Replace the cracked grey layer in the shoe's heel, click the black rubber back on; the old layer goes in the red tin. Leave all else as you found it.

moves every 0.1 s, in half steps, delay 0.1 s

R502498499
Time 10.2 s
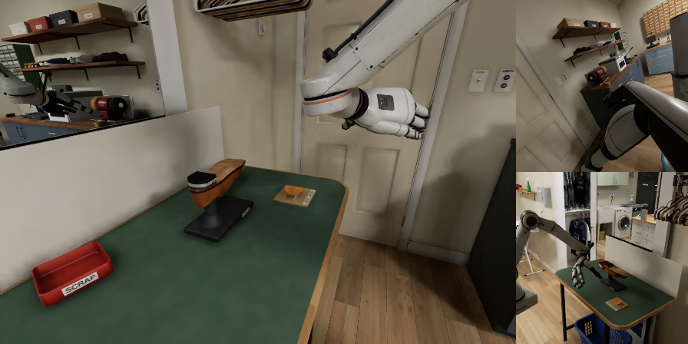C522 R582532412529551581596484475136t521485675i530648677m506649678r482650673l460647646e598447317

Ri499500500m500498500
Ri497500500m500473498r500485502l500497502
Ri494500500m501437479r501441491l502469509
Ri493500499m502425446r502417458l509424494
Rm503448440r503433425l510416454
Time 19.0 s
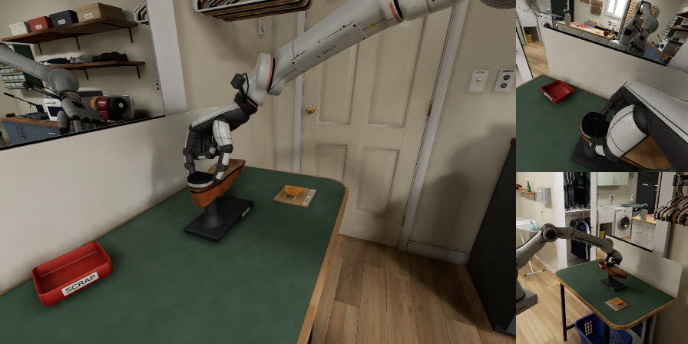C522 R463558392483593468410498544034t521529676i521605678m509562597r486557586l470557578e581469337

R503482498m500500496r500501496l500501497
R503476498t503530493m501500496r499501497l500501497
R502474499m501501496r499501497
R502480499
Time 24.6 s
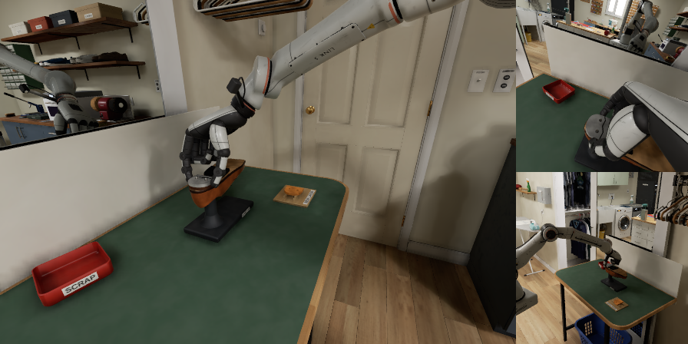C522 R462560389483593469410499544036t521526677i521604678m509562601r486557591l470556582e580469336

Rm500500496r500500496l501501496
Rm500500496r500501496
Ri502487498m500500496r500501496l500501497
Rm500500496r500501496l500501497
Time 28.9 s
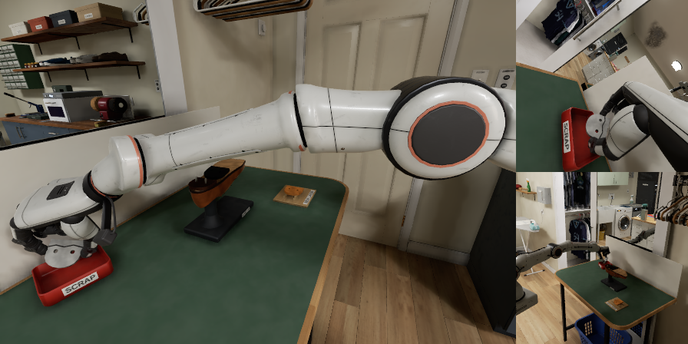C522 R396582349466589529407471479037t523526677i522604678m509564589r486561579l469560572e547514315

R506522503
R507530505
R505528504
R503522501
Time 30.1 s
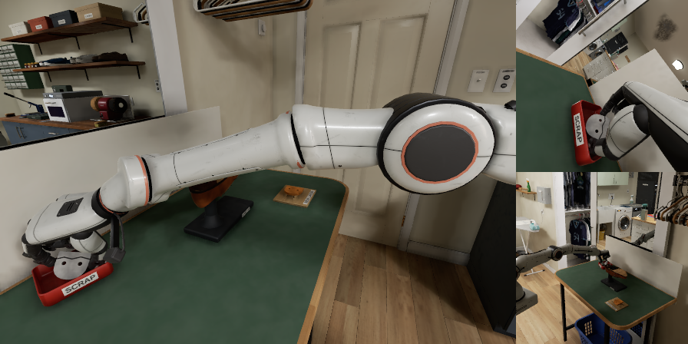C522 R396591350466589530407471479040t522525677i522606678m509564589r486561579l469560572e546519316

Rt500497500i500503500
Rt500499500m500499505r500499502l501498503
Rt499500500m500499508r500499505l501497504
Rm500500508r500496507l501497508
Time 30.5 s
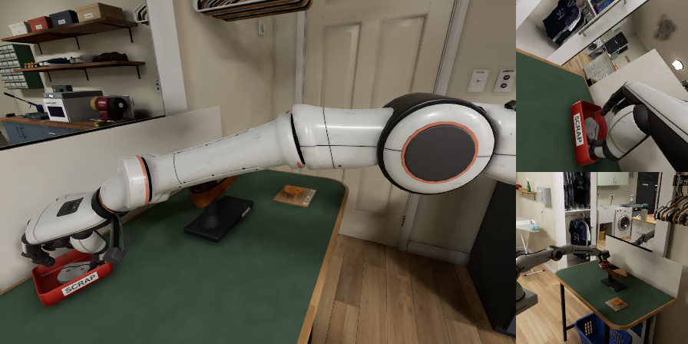C522 R396590350466589529407471479043t522522677i522609678m509563592r486560581l469558574e546519316

Rm500500508r500498509l500499505
Rm500499507
Rm500499506r500501505l501500502
Rm500499503r500500503l501500502
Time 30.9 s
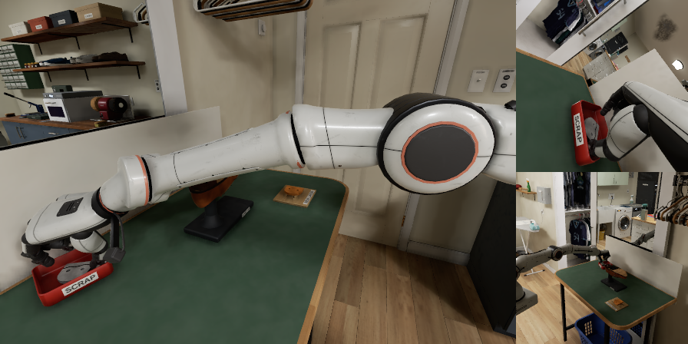C522 R396590350466589529407471479042t522523677i522610678m509562603r486557591l469556580e546519316

Rl501500502
R504494500r500500501l500500502
R504480500r500500501l500500502
R506460503t500499500i500502500
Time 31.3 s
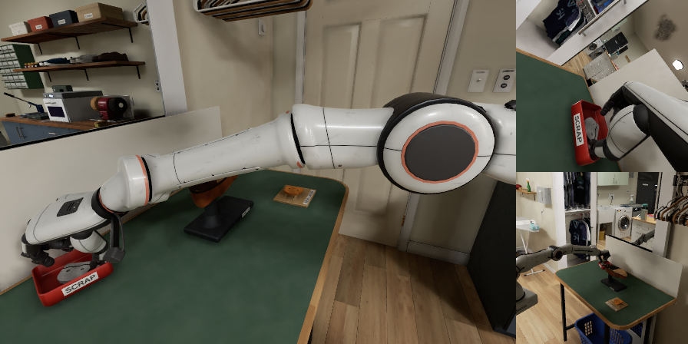C522 R396590350466589530407471479042t522523677i522610678m509562605r486557593l469556583e547517316

R520440511495502499500t500493500i500508500l501499501
R535424521492504498500t500488500i500512500
R550412531489506497500
R558412536488508495500
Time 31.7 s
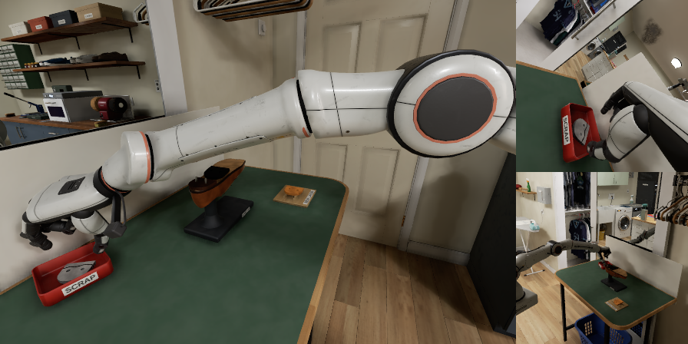C522 R401576354467590527406471482056t521514677i522620678m509562605r486557594l470555584e551500318

R560412540488508495500
R561412539488508495500
R561414539488508495500
R561418539488508495500
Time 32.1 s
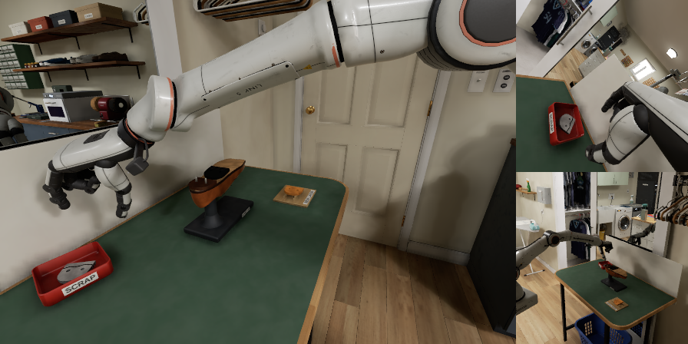C522 R413558362470593521405471491060t522511677i522622678m509562605r486557594l470555584e560482320

R566430543488508495500
R572444549485508495500
R579466554485508495500
R587480559488508495500
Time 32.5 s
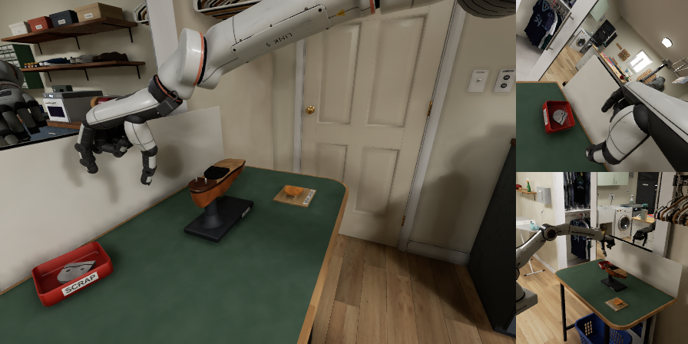C522 R428544371473595514404472500060t522511677i522622678m509562605r486557594l470555584e570470323

R591492559488506495500
R592496560488506495500
R592500560487508494500
R592500560487508494500
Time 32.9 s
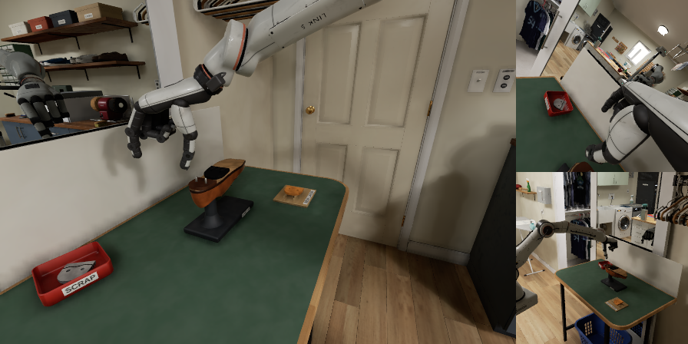C522 R447542384475597507404475507060t522511677i522622678m509562605r486557594l470555584e581462327

R593500562488508495500
R593500562488508495500
R595500561488508495500
R595500561487508494500
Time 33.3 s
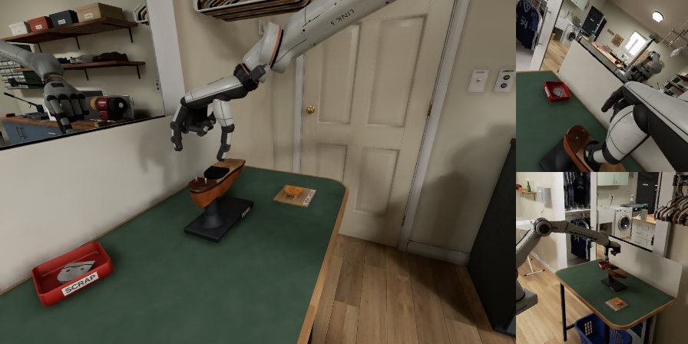C522 R467542397477597499404478515060t522511677i522622678m509562605r486557594l470555584e590458331

R594500564487508494500
R594500564488508495500
R592502560488508495500
R594504559488508495500
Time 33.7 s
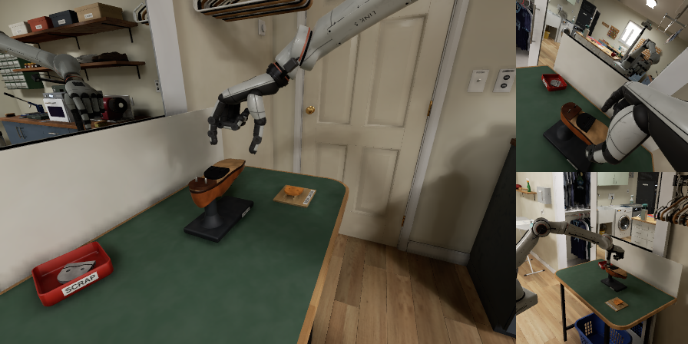C522 R487542410479597492404482523060t522511677i522622678m509562605r486557594l470555584e597457336

R587514556488508495500
R582528555487508494500
R574546550487508494500
R567562545488508495500
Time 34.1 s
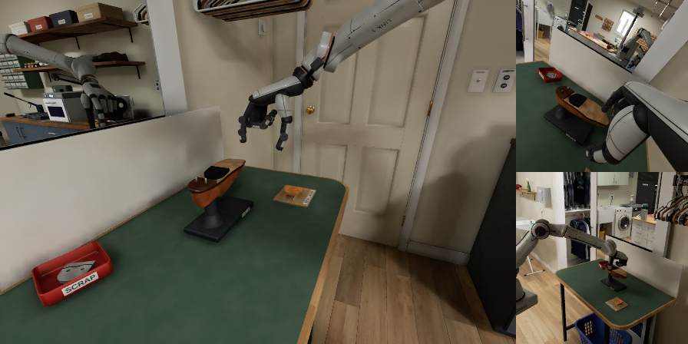C522 R505547422481597484406487531060t522511677i522622678m509562605r486557594l470555584e602460343

R562576540489508497500
R559580538489508497500
R558582536489508497500
R558582536489508497500
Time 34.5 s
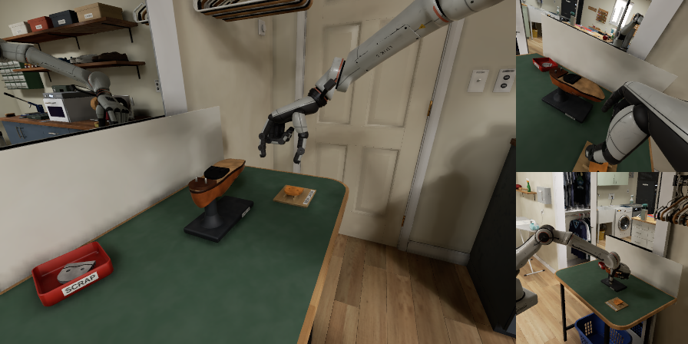C522 R519564430482595476407492537060t522511677i522622678m509562605r486557594l470555584e604468353

R557580535489508497500
R554578534489508497500
R537560525494506497500
R521540513
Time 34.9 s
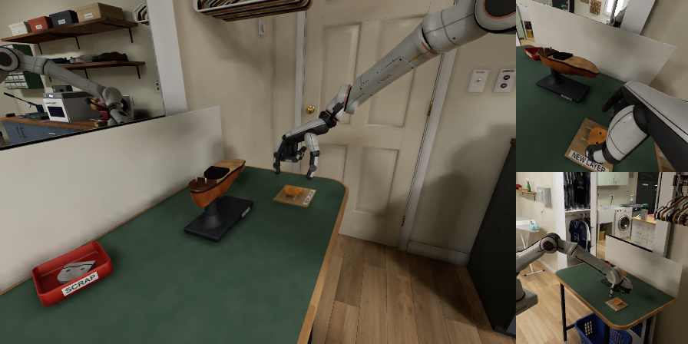C522 R530581438482593468410497543060t522511677i522622678m509562605r486557594l470555584e606478362

R508516502
R503506498500500500500
R501500497
hold
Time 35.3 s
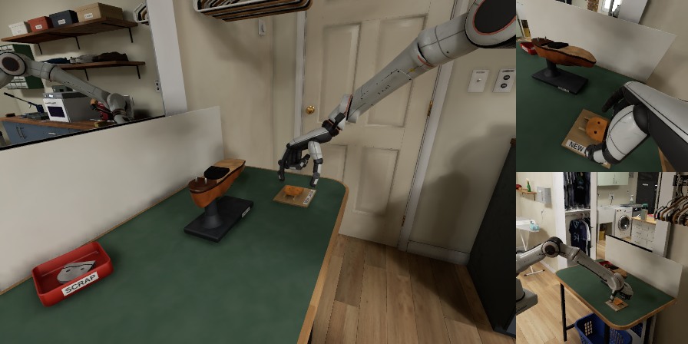C522 R532585439483593468410498543060t522511677i522622678m509562605r486557594l470555584e606480363

hold
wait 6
R498498497
hold
hold
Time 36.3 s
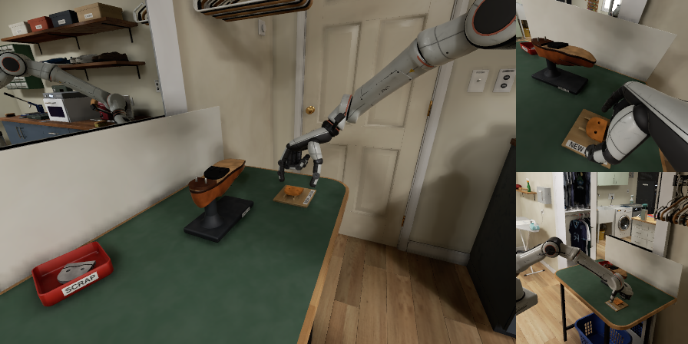C522 R531585439483593468410498543060t522511677i522622678m509562605r486557594l470555584e606480363

hold
R496508500502502499500t500505500i500497500
R489520504
R486530503500502500500i500496500
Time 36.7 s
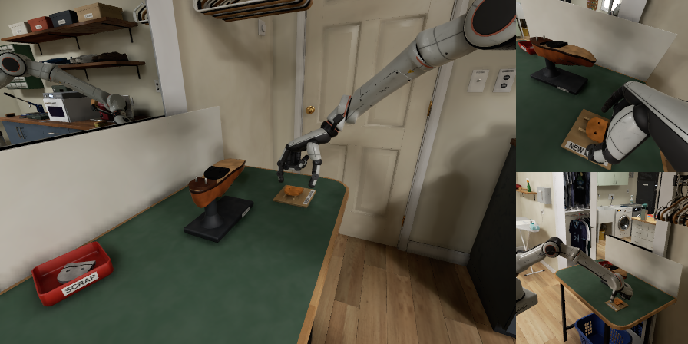C522 R530588439483593468410498544055t521514677i522620678m509562605r486557594l470555584e605481364

R490532503500504500500t500503500
R496524500t500509499i500492499m500500497r500500497l500501498
R501518497t500503500i500497500m500500501r499500500l500500501
R502508499t500506500i500493500r500500501l500500501
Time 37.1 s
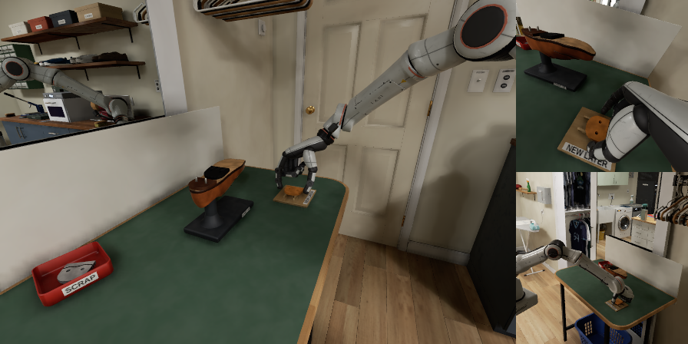C522 R529594440483593468411499545045t522521676i522613678m509562604r486557593l470556583e604485365

R502502499t500509500i500490500m500500502
Rt500511500i500488500
Rt499511500i500489500
Rt499503499i500496499m500500499r500500499
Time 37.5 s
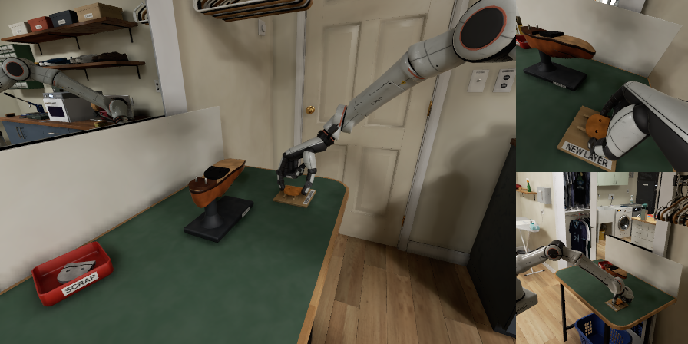C522 R529594440483593469411499546036t522526677i521605679m509562606r486557594l469555585e604485366

Rt499510498i501489498m500500496r500500496l501501497
Rt500518496i502482496m500499495l501501496
Rt500520496i502482496m500500495r500500496
Rt500522496i502480496m500500495r500500496l501501496
Rm500500496r500500496
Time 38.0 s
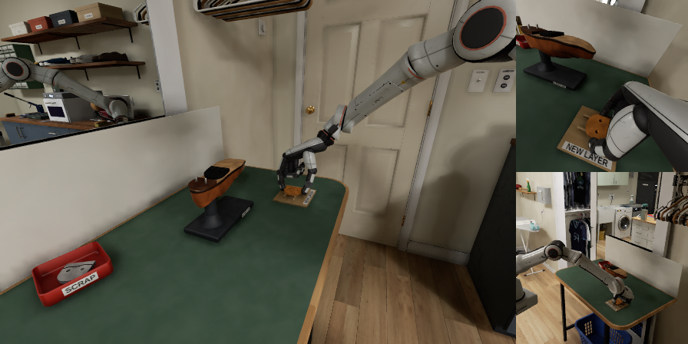C522 R529594440483593469411499546035t522526676i522603678m509561600r486557589l470556581e604485366

Rm500500496r500501496l501501497
Rm500500496r500501496l500501497
Rm500500496r499501496l500501497
R501494497m500500496r499501496l500501497
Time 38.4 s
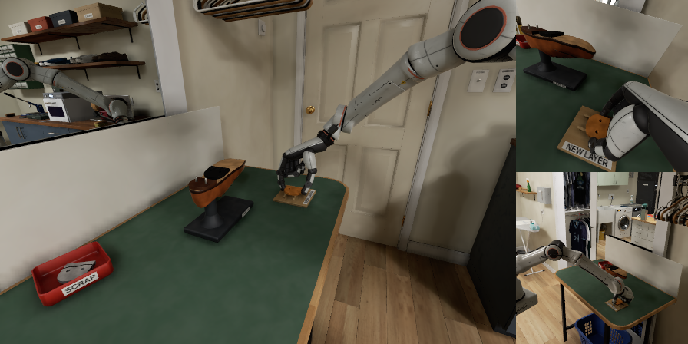C522 R529594440483593469411499546035t522526676i521603678m509562594r486558584l470558576e604485366

R500480496
R494458494t501521497m500502498r500502498l500501498
R487432489
R477416483
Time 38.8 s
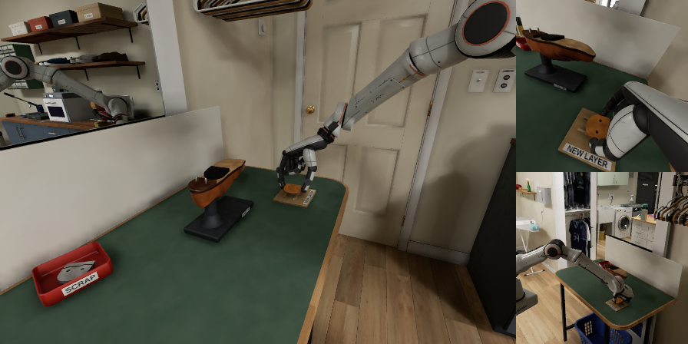C522 R528588439482593469411498546036t521526676i521604678m509563590r486559581l469559573e604480363

R469408478500498500500t502521496m500501499r499502498
R465404474
R465406474
R462410473
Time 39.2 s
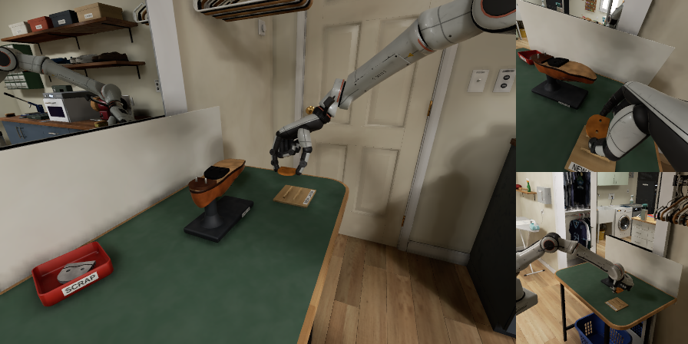C522 R521569435482593469411498545036t521526676i521604678m509564589r485561579l469560572e603471356

R458416471
R450432464
R441450458
R429470453
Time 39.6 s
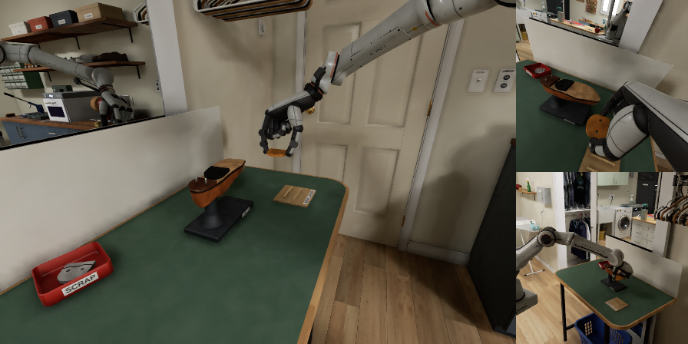C522 R510553428483593469411498545036t522527676i521604678m509564589r485561579l469560572e600466349

R422486448501498502500
R417494444
R416496442
R415496445
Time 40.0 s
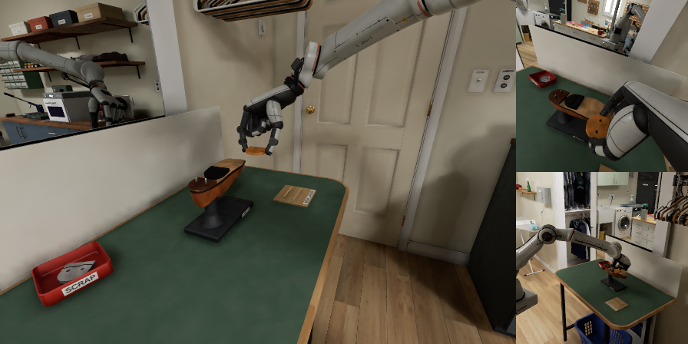C522 R493550417483593469410498544036t522527676i521604678m509564589r485561579l469560572e593466345

R413498441
R421500446
R425502449
R443506461
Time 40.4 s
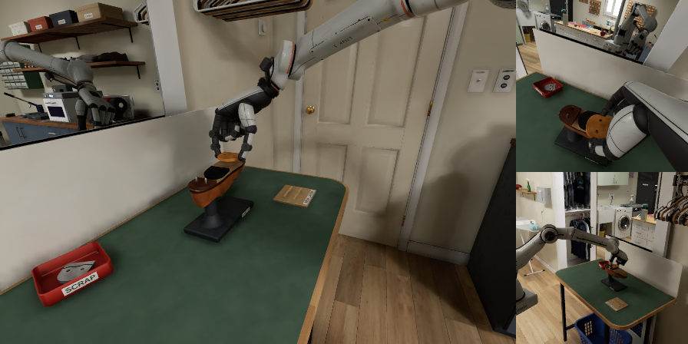C522 R474550406483593469410499544036t522527676i521604678m509564589r485561579l469560572e585469341

R472514479
R492514493
R501506497
R502500499
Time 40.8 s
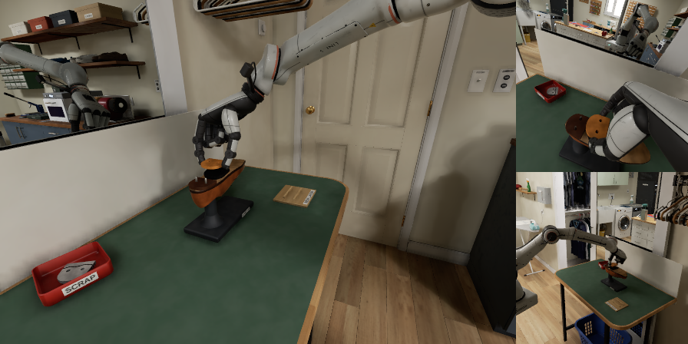C522 R468553402483593469410498544036t522527676i521604678m509564589r485561579l469560572e582470341

R502498499
hold
hold
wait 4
R497498483
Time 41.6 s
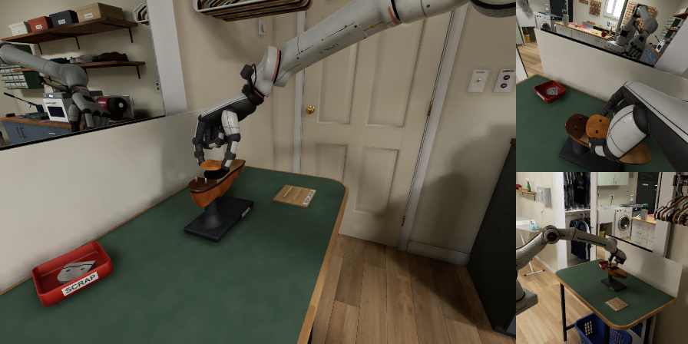C522 R468553402482593469410498544036t522527676i521604678m509564589r485561579l469560572e582471341

R491500468
R486502455
R484502452
R484502456
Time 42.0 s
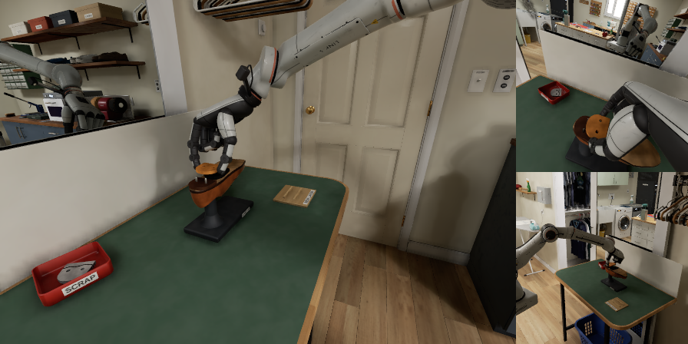C522 R465554394482593469410498544036t522527676i521604678m509564589r485561579l469560572e582468337

R489500465
R494500478
R499498489
R499500498
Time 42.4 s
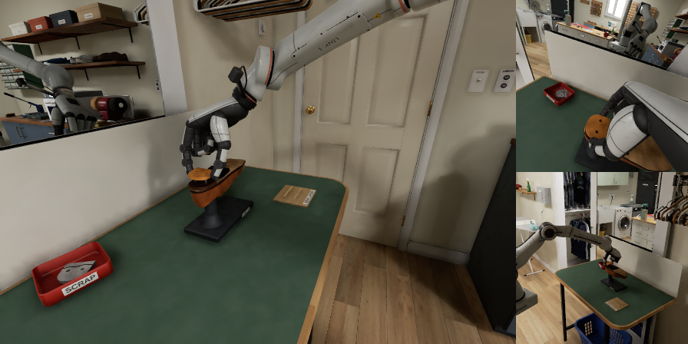C522 R463555389482593469410498544036t522527676i521604678m509564589r485561579l469560572e581466334

R498504501
R497508499
R497508499
R498506501
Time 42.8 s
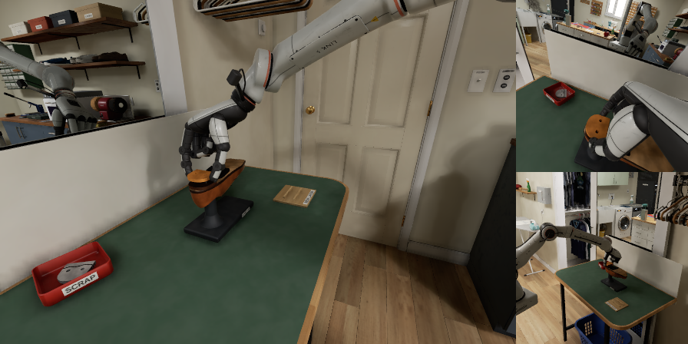C522 R462557389482593469410498544036t522527676i521604678m509564589r485561579l469560572e580468335

R500506500
R502504499
R502502499t503521496
hold
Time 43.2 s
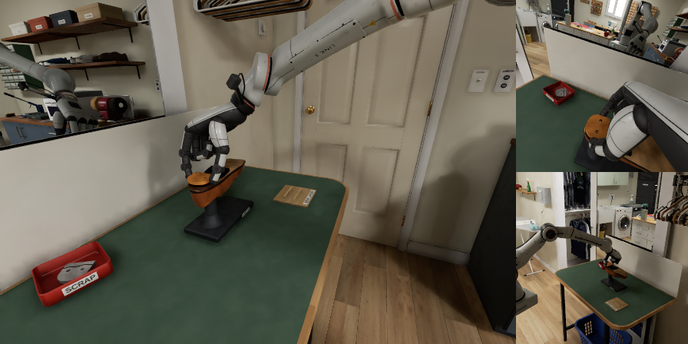C522 R461558389482593469410498544036t522526676i521604678m509564589r485561579l469560572e580468336

hold
hold
R502504496
R502508496
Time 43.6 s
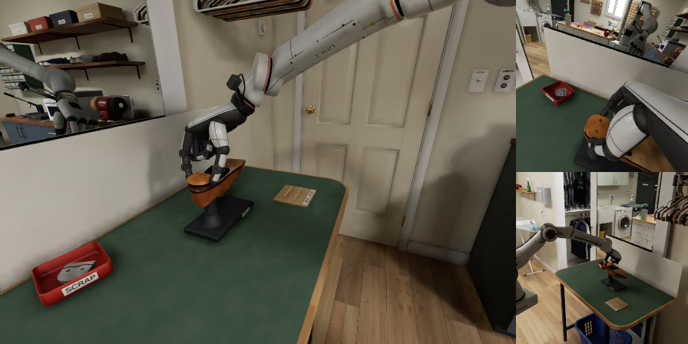C522 R462558389482593469410498544036t523526677i521604678m509564589r485561579l469560572e580468336

R502508496
Rt501516497i502485497
Rt500505499i500495499
Rt500499500i500501500
Rt500499500i500501500
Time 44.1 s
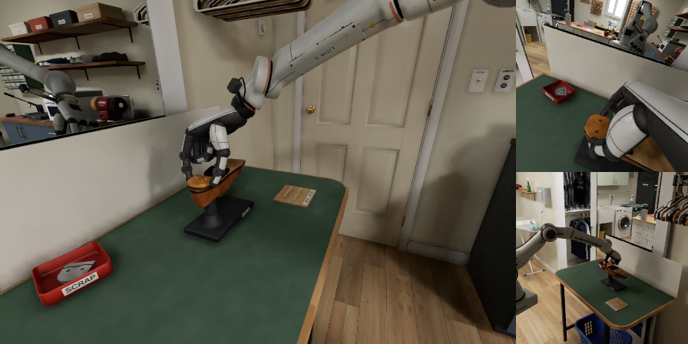C522 R462560389482593469410498544038t523525676i521605678m509564589r485561579l469560572e580468336

Rt500498500i500501500
Rt500498500i500502500
R502498499t500495500i500506500m500499502r500499502l500499502
Rt499496500m500499508l500500504
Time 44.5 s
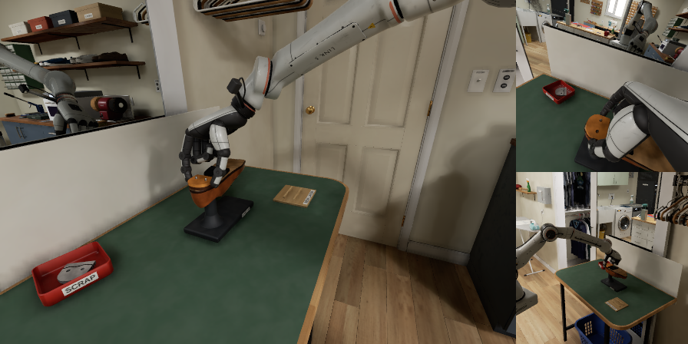C522 R462560389482593469410498544043t523522676i521609678m509564590r485561580l469559573e580468336

Rt499498500m500497511r500497508l500498505
Rt499500500m500498510r500498505l501497508
Rm500500507r501496506
Rm500501504r501498505l502498504
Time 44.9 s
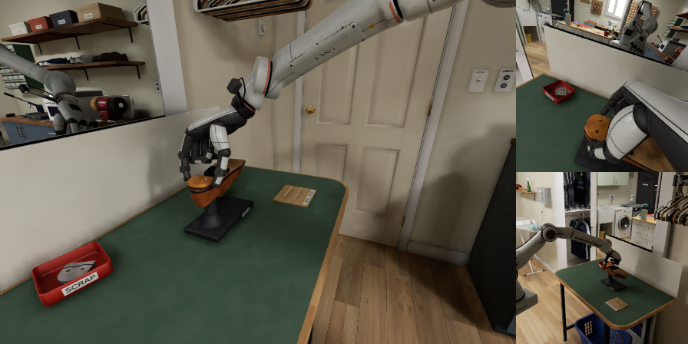C522 R462560389482593469410498544045t522520676i521612678m509561602r486557587l469556581e580469336

Rm500501503l501500502
Rr500500503l501500502
Rr499501502
R502496499t500498500i500503500r499501502
R502486499t500492500i500508500
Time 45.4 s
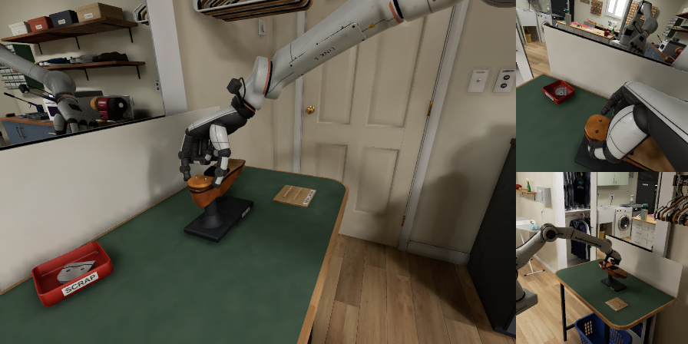C522 R462560389482593469410498544046t521520676i521612678m509562605r486556592l470556584e580469336

R505474501t500493500r500501501
R513472515505500497500
R521478529510500494500
R526488541512500493500
